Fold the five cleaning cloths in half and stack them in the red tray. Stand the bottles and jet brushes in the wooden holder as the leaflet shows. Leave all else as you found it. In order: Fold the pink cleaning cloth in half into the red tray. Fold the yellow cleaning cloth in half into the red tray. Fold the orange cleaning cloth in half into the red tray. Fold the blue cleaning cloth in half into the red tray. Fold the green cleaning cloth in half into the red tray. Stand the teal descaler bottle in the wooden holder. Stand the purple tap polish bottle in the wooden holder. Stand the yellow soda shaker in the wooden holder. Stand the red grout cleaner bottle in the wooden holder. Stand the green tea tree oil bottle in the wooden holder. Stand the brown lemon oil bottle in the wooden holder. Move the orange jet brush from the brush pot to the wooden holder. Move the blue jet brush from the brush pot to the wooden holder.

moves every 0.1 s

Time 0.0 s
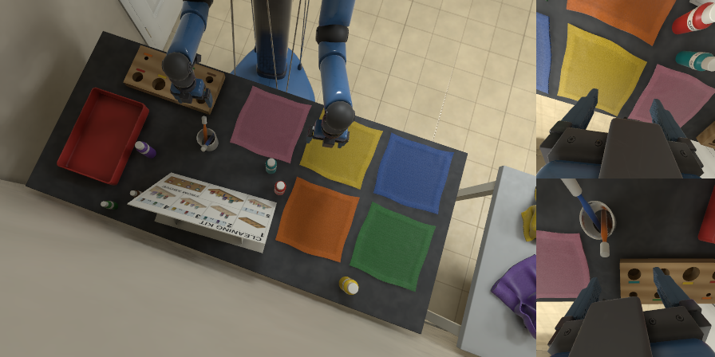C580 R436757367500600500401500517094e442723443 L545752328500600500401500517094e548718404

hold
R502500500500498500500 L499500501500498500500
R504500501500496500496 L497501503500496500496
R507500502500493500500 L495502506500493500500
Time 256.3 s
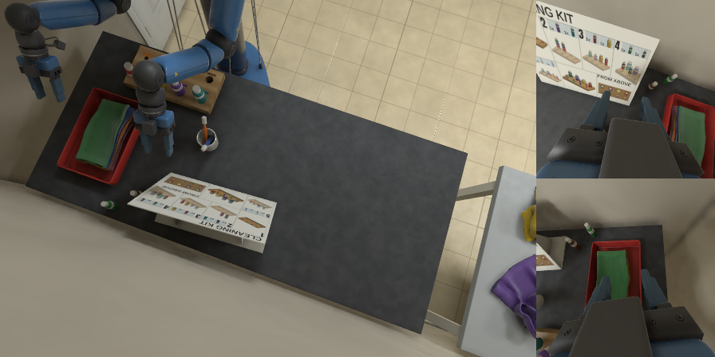C580 R328731359488576437402500518054e370733450 L417724312489576437402500518054e461726403

hold
hold
L500500500
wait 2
R504500493 L499499499
R508501484 L497498498500499500500
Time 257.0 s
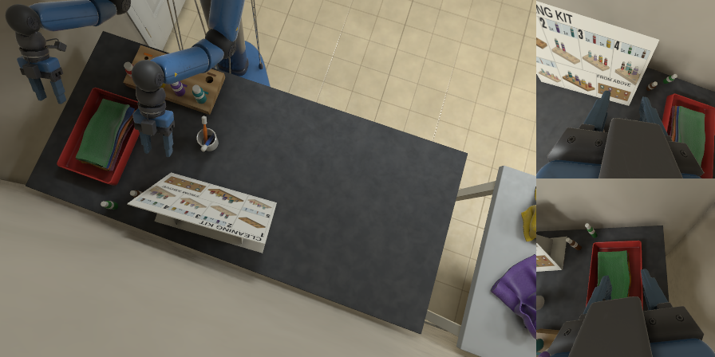C580 R329731356489577437402500518054e370733450 L417724312489576436402500517054e461726403

R512501475 L496497497
R516502467 L495496496500498500500
R519503461500499500500 L494496495500497500500
R520503458 L493495495
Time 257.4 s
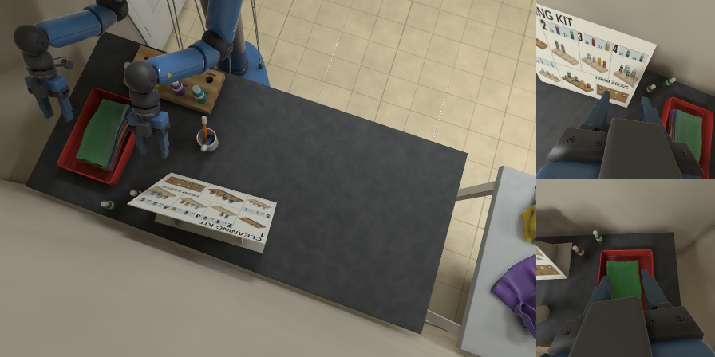C580 R336733341489577437401500517054e370731441 L415722310491576436401500514054e459724401

R520504457 L492494494500498500500
R520504457 L492494494500497500500
R519505456500499500500 L492493494500497500500
R518506456 L492494494500497500500
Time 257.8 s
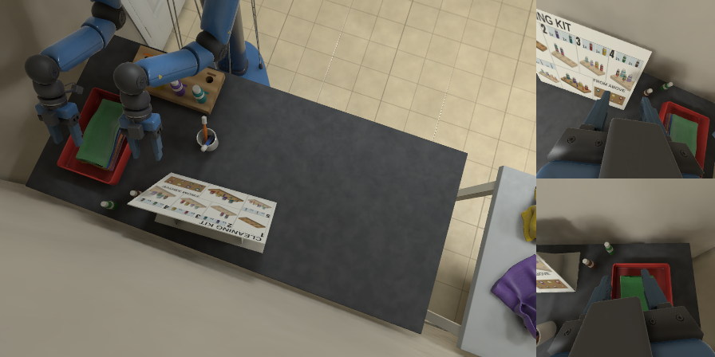C580 R343735323489577437401500516054e370726429 L411720308493576436401500511054e455721397

R518507456 L491494494500497500500
R517508455 L491493494500497500500
R515509455 L490492493500497500500
R514510456 L490493492501497500500
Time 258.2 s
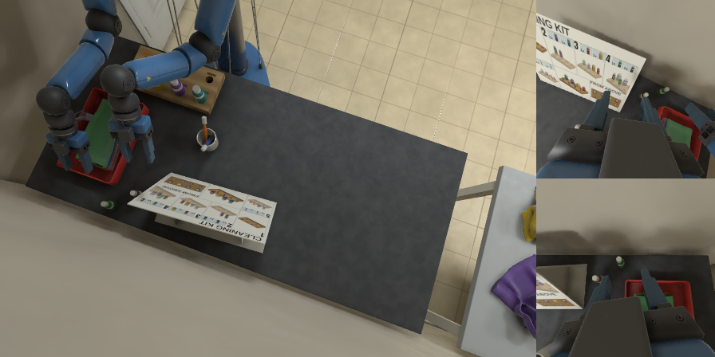C580 R351739301489577437401500516054e371718415 L406716304497577436400500505054e450717394

R511511460 L490492493500497500500
R509510465 L491492494500497500500
R506508473 L493494495500497500500
R503506481 L494496496
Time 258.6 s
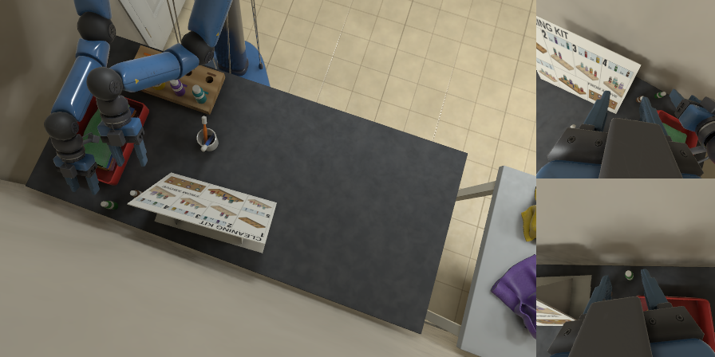C580 R355744286489577437401500516054e372708403 L403714302500577436400500501054e446713390

R501504491
L499498500
hold
hold
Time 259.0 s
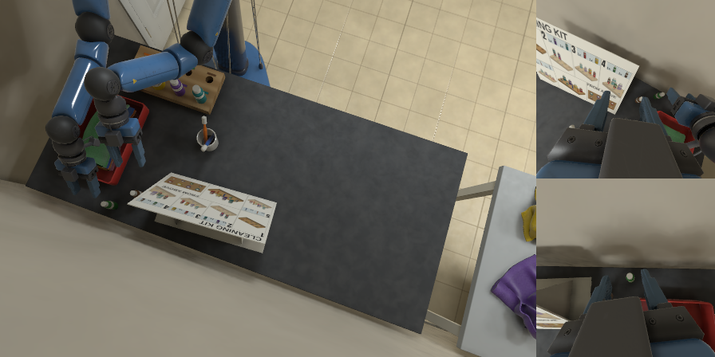C580 R355744285489577437401500516054e372705401 L402713301500577436400500501054e445712390

R500499500
hold
R500501500 L500502500
R500507500e500507500 L500507501e500507500
R500514501e500515500 L501514501e500515500
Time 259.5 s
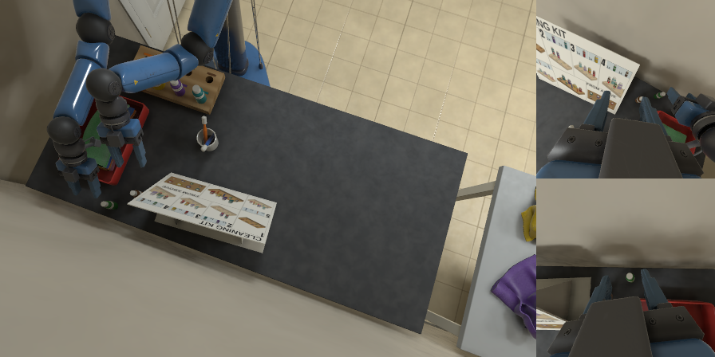C580 R355747285489577437401500516054e372706401 L402716302500577436400500501054e446714390

R500520500e500520501 L500520500e500520500
R500524500e500521500 L500524499e501521501
R500524500e500521501 L500524500e501521501
R500521500e500520500 L500520500e500520500
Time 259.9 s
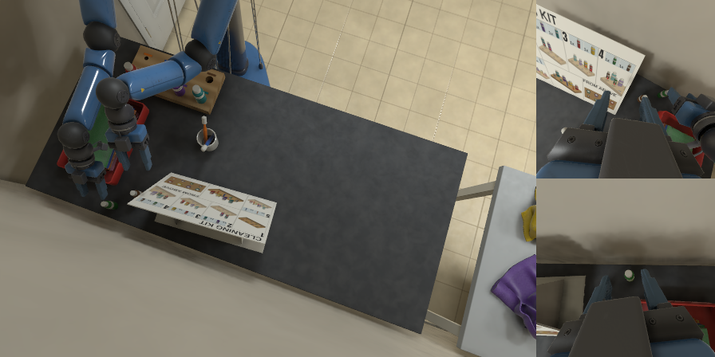C580 R355757285490577437401500516054e372716401 L402726301500577436400500501054e446723390

R500520500e500520500 L500519501e500520500
R500519501e500521500 L500519501e500520500
R500519501e500521501 L500520500e500520500
R500518500e500520500 L500518500e499519499
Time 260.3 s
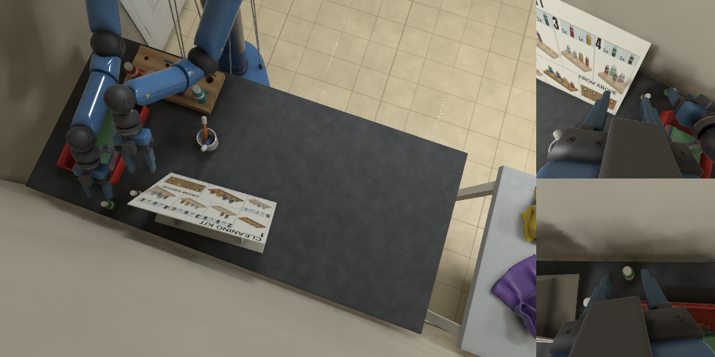C580 R355766285489577437401500516054e372725401 L402735301500577436400500501054e446732390

R500520500e500520500 L500520500e500520500
R500519500e500520500 L500519500e500520500
R500516500e500520500 L501516501e499519499
R500510500e500517500 L501510501e498515498
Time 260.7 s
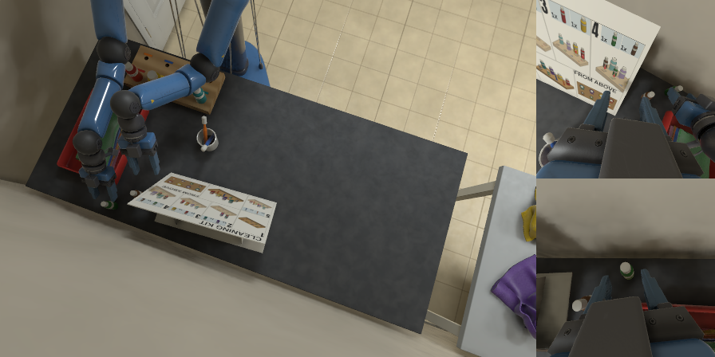C580 R355774285489577437401500516054e372734401 L402743301500577436400500501054e446741390

L500504500
hold
hold
hold
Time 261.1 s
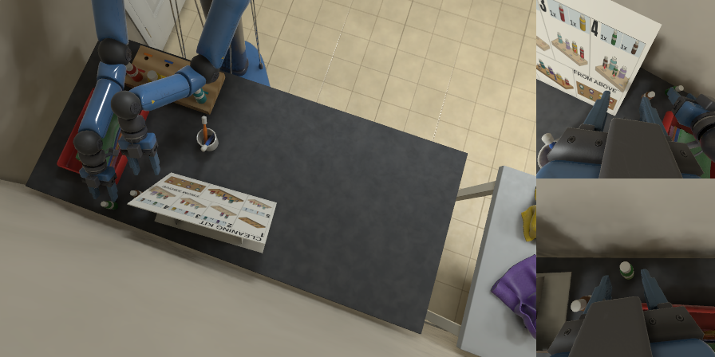C580 R355774285489577437401500516054e372736401 L402744301500577436400500501054e446743390

hold
R500505497
R499510493
R499513490
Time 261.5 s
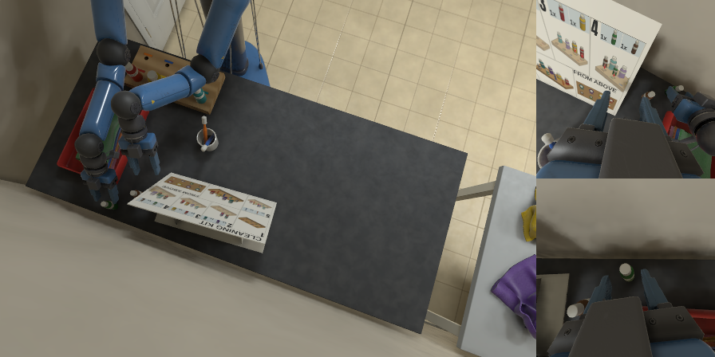C580 R355777283490577437401500516054e372734400 L402744301500577436400500501054e446743390

R498515488
R498514489
R499511492
R500505496
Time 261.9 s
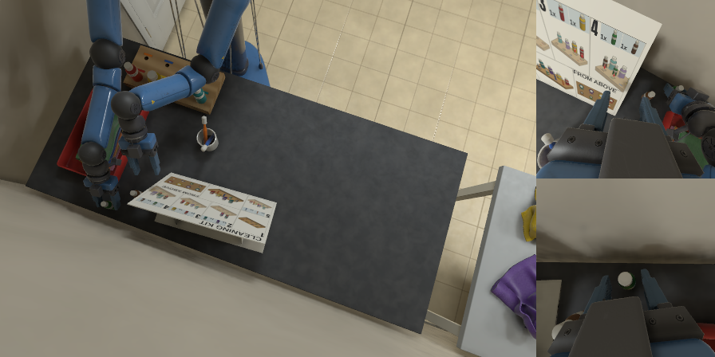C580 R354783278489577437401500516054e371727394 L402744301500577436400500501054e446743390

hold
hold
R500500501
hold
hold
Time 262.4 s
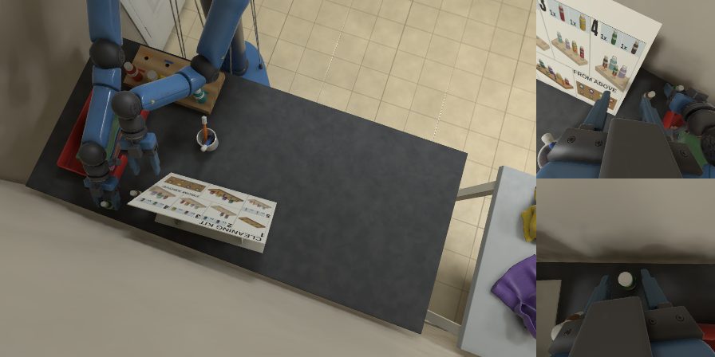C580 R354783278489577437401500516054e371727394 L402744301500577436400500501054e446743390

R500500500499500499460
R500499500499500499460
R500499500500500500460
hold
